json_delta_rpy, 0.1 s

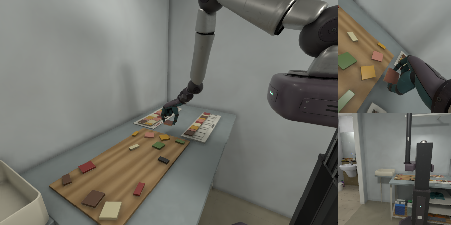R 567 -123 881, 7 1 -100, 99 14 7, 27, tips 14 18 124, 16 74 125, 7 45 63, -10 43 56, -22 42 51. Base. Camera 211 548 1212, 44 -83 -35, -88 -48 2

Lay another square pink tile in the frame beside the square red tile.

{"arm": {"position": {"x": -9.1, "y": -21.9, "z": 0.7}, "rotation": {"roll": 0.1, "pitch": -0.3, "yaw": -0.6}, "grip": 0.12}}
